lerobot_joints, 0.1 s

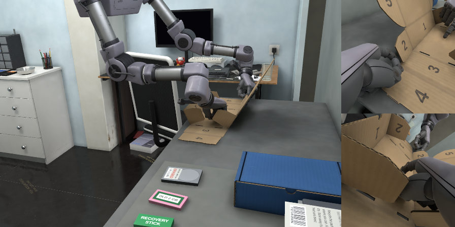R joints 10 -7 83 38 -80 -89, 473 -84 843, 19 13 -97, 10 98 15, 0, tips 33 78 95, 26 110 121, 5 40 64, -11 38 59, -27 36 54. L joints 27 12 55 58 -80 -42, 506 222 848, -38 -41 -83, -77 63 4, 0, tips 33 -78 95, 26 -110 121, 5 -40 64, -11 -38 59, -27 -36 54. Torso joints 666. Base. Camera 749 -1154 1297, -37 86 -34, 92 38 -5
{"right_j1.pos": 9.6, "right_j2.pos": -7.2, "right_j3.pos": 83.2, "right_j4.pos": 37.9, "right_j5.pos": -79.5, "right_j6.pos": -89.3, "right_grip.pos": 0, "right_thumb_x.pos": 33.0, "right_thumb_y.pos": 78.3, "right_thumb_z.pos": 94.5, "right_index_x.pos": 26.4, "right_index_y.pos": 109.7, "right_index_z.pos": 121.4, "right_middle_x.pos": 5.0, "right_middle_y.pos": 40.4, "right_middle_z.pos": 64.0, "right_ring_x.pos": -11.2, "right_ring_y.pos": 37.6, "right_ring_z.pos": 58.7, "right_little_x.pos": -26.8, "right_little_y.pos": 36.0, "right_little_z.pos": 54.0, "left_j1.pos": 26.6, "left_j2.pos": 12.1, "left_j3.pos": 54.9, "left_j4.pos": 58.3, "left_j5.pos": -80.4, "left_j6.pos": -41.7, "left_grip.pos": 0, "left_thumb_x.pos": 32.7, "left_thumb_y.pos": -78.0, "left_thumb_z.pos": 94.8, "left_index_x.pos": 26.5, "left_index_y.pos": -110.1, "left_index_z.pos": 121.2, "left_middle_x.pos": 5.0, "left_middle_y.pos": -40.2, "left_middle_z.pos": 64.3, "left_ring_x.pos": -11.2, "left_ring_y.pos": -37.8, "left_ring_z.pos": 59.0, "left_little_x.pos": -26.8, "left_little_y.pos": -35.8, "left_little_z.pos": 54.0, "t1.pos": 666.1, "forward.pos": 0.0, "left.pos": 0.0, "turn_left.pos": 0.0}

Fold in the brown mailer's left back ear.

{"right_j1.pos": 9.3, "right_j2.pos": -8.2, "right_j3.pos": 82.6, "right_j4.pos": 34.3, "right_j5.pos": -78.8, "right_j6.pos": -89.4, "right_grip.pos": 0, "right_thumb_x.pos": 32.9, "right_thumb_y.pos": 78.3, "right_thumb_z.pos": 94.5, "right_index_x.pos": 24.4, "right_index_y.pos": 90.9, "right_index_z.pos": 125.6, "right_middle_x.pos": 5.0, "right_middle_y.pos": 40.0, "right_middle_z.pos": 64.2, "right_ring_x.pos": -11.0, "right_ring_y.pos": 37.6, "right_ring_z.pos": 58.6, "right_little_x.pos": -26.6, "right_little_y.pos": 36.1, "right_little_z.pos": 54.0, "left_j1.pos": 17.6, "left_j2.pos": 12.9, "left_j3.pos": 71.4, "left_j4.pos": 57.6, "left_j5.pos": -82.3, "left_j6.pos": -34.7, "left_grip.pos": 0, "left_thumb_x.pos": 32.6, "left_thumb_y.pos": -78.6, "left_thumb_z.pos": 94.5, "left_index_x.pos": 26.5, "left_index_y.pos": -109.8, "left_index_z.pos": 121.4, "left_middle_x.pos": 5.0, "left_middle_y.pos": -40.2, "left_middle_z.pos": 64.3, "left_ring_x.pos": -11.4, "left_ring_y.pos": -37.8, "left_ring_z.pos": 58.9, "left_little_x.pos": -26.7, "left_little_y.pos": -35.8, "left_little_z.pos": 53.9, "t1.pos": 665.5, "forward.pos": -0.1, "left.pos": 0.0, "turn_left.pos": 0.0}
